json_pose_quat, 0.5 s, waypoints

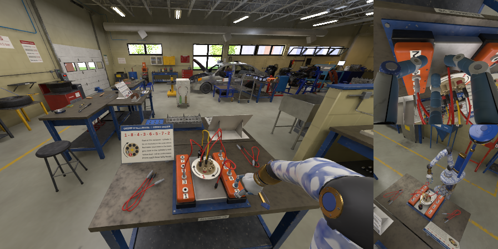R 492 18 164, 22 36 -91, 0 93 37, 32, tips 0 -24 147, 21 12 147, -21 12 147. Base. Camera 29 174 752, 86 22 -46, 25 -97 0
{"arm": {"position": [0.492, 0.018, 0.164], "rotation": [0.107, 0.020, 0.977, 0.186], "gripper": 0.032, "thumb": [0.000, -0.024, 0.147], "index": [0.021, 0.012, 0.147], "middle": [-0.021, 0.012, 0.147]}, "base": [0.000, 0.000, 0.000]}

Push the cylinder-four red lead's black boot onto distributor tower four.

{"arm": {"position": [0.520, 0.090, 0.148], "rotation": [0.196, -0.291, 0.933, 0.079]}}
